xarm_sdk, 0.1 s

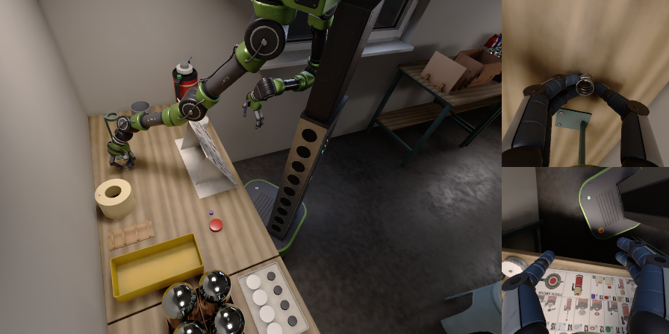R 223 -44 168, 0 0 -100, -94 33 0, 92, tips 0 -55 146, 12 54 147, -12 54 147. L 605 477 31, 0 0 -100, 43 90 0, 18, tips 0 19 144, 12 -17 146, -12 -15 146. Base. Camera -263 962 1041, 27 -61 -74, -85 -51 11
right.set_servo_cartesian([222.9, -43.7, 168.1, 179.9, 0.0, -109.3])
right.set_gripper_position(618)
right.move_thumb(0.0, -55.2, 145.6)
right.move_index(11.5, 53.6, 146.7)
right.move_middle(-11.5, 53.6, 146.7)
left.set_servo_cartesian([605.0, 477.2, 31.4, 179.8, -0.2, 154.4])
left.set_gripper_position(122)
left.move_thumb(0.0, 19.3, 144.4)
left.move_index(11.5, -16.8, 146.0)
left.move_middle(-11.5, -15.2, 146.5)
base.move(0.0, 0.0, 0.0)

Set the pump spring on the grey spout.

right.set_servo_cartesian([222.9, -43.8, 168.0, 180.0, 0.0, -109.3])
right.set_gripper_position(620)
right.move_thumb(0.0, -55.4, 145.5)
right.move_index(11.5, 53.6, 146.4)
right.move_middle(-11.5, 53.9, 146.7)
left.set_servo_cartesian([602.5, 469.6, 58.1, 179.9, -0.2, 155.4])
left.set_gripper_position(22)
left.move_thumb(0.0, 12.2, 142.0)
left.move_index(11.5, -10.6, 144.0)
left.move_middle(-11.5, -10.0, 144.5)
base.move(-0.1, 0.0, 0.0)
